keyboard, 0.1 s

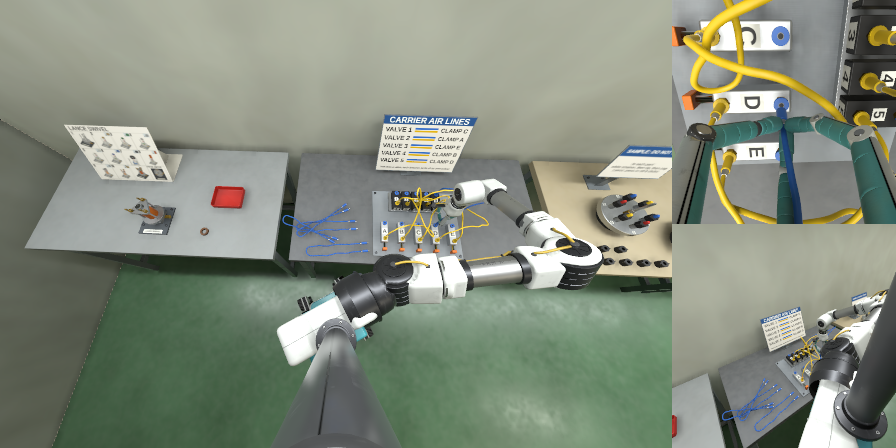R 496 1013 411, 10 99 4, 54 -9 84, 1, tips 0 -8 201, 6 4 200, -3 5 201. Base. Head -28 69. Camera 1139, -1 93 36, 100 1 0

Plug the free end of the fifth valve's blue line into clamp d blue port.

> f3 z28
